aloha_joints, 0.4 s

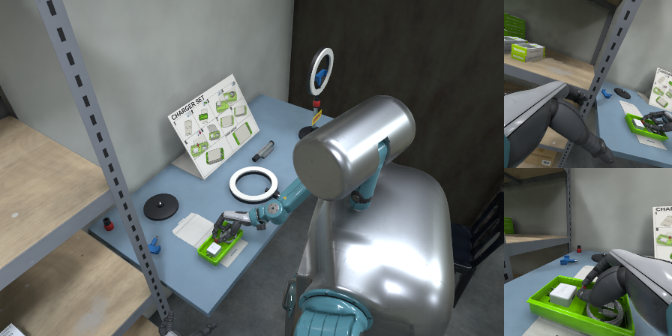R joints 21 52 -68 103 -53 -33 152, 448 -178 34, 42 61 -67, 91 -29 31, 2, tips 16 35 123, 16 58 125, 7 45 63. L joints -15 40 -11 122 62 -29 40, 372 151 126, 9 -87 -49, -99 -12 1, 96, tips 15 12 123, 21 -106 124, 4 -106 125. Torso joints 406. Base. Camera 71 495 1037, 26 -70 -67, -94 -33 -1
[-0.262, 0.703, -0.185, 2.136, 1.090, -0.509, 0.693, 1.00, 0.015, 0.012, 0.123, 0.021, -0.106, 0.124, 0.004, -0.106, 0.125, 0.370, 0.911, -1.180, 1.803, -0.919, -0.568, 2.649, 0.02, 0.016, 0.035, 0.123, 0.016, 0.058, 0.125, 0.007, 0.045, 0.063, 0.406, 0.000, 0.000, 0.000]

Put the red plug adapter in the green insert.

[-0.262, 0.703, -0.185, 2.136, 1.091, -0.509, 0.692, 1.00, 0.015, 0.012, 0.123, 0.021, -0.106, 0.124, 0.004, -0.106, 0.125, 0.368, 0.905, -1.179, 1.795, -0.925, -0.566, 2.652, 0.01, 0.016, 0.042, 0.122, 0.017, 0.051, 0.123, 0.007, 0.045, 0.062, 0.406, 0.000, 0.000, 0.000]
